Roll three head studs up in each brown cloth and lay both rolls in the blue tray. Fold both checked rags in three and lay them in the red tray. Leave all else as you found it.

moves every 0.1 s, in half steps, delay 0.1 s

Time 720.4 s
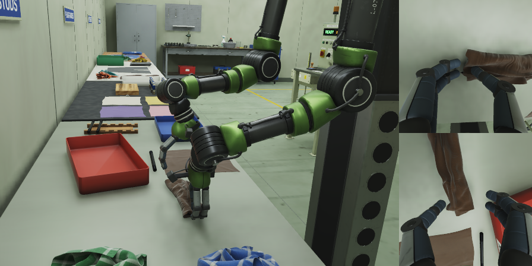C517 R485605503484596479404479479074t500454645i512545647m488545646e552530552 L500619462497600510473490596018t500518645i512483647m488483647e584531451

L501502509508500503500t500496501i500505500m500505500
L501502509508500503500t500496501i500505500m500505500
L501502509508500503500t500496501i500505500m500506500
L501502509508500503500t500495500i500505500m500506500
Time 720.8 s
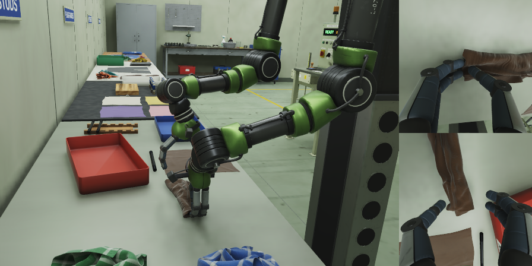C517 R485605503484596479405479479074t500454645i512545647m488545646e552530552 L500619463496599514473485595005t500512645i512490647m488490647e584531451

L501502509508500501500t500495500i500505500m500506500
L501502509508500501500t500495500i500505500m500506500
L501502509508500501500t500496500i500506499m500506499
Lt500495500i500507499m500505499
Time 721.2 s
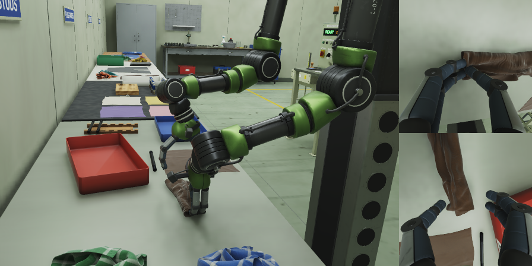C517 R485605503484596479404479479074t500454645i512545647m488545646e552530552 L499619464495598519473481594000t500508646i512493648m488495648e584531451

Lt500497498i500504498
Lt500488494i500511495m500512495
Lt500480489i500518491m500518491
Lt500477487i500520490m500520489
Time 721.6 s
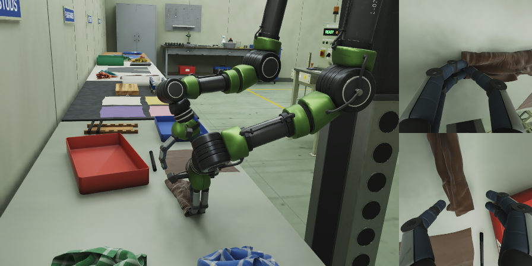C517 R485605503484596479404479479074t500454645i512545647m488545646e552530552 L499620465495598520474480594000t500507645i512494647m488496648e583531451

hold
L501502503
hold
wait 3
L502498501
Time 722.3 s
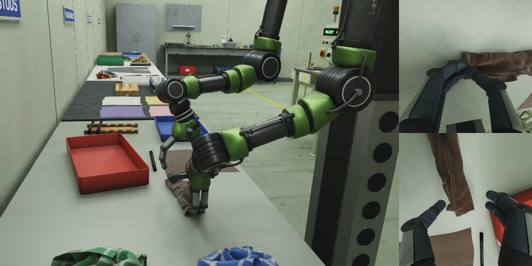C517 R485605503484596479404479479074t500454645i512545647m488545646e552530552 L499620465495598520474479594000t500506645i512495647m488496647e583531451

L502496501
L502492501501500503500
L501490503503500503500
L501486503
L501484503504500501500
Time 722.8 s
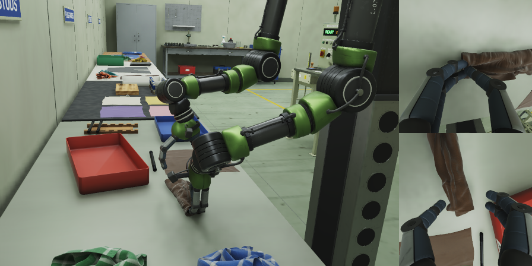C517 R485605503484596479404479479074t500454645i512545647m488545646e552530552 L499619465494598521474478594000t500506645i512495647m488496647e584531451

L502484501504502501500
L502484501506502502500
L500484500
L500484500504500501500
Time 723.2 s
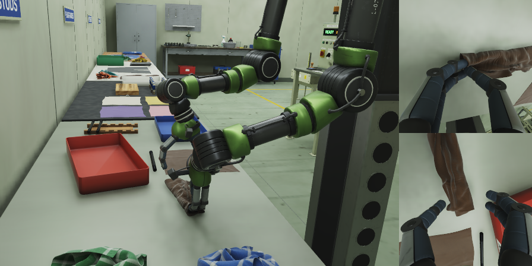C517 R485605503484596479404479479074t500454645i512545647m488545646e552530552 L499616465493597523475476594000t500506645i512495647m488496647e585531451

L502484501504500501500t500479488
L502486501504500501500
L502486501504500501500
L502490501
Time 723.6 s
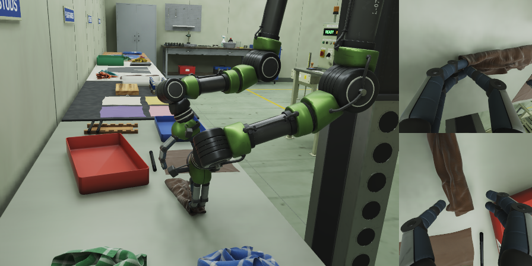C517 R485605503484596479404479479074t500454645i512545647m488545646e552530552 L499614465493597525475474593000t500506645i512495647m488496647e585531451

L502492501502500501500
hold
hold
hold
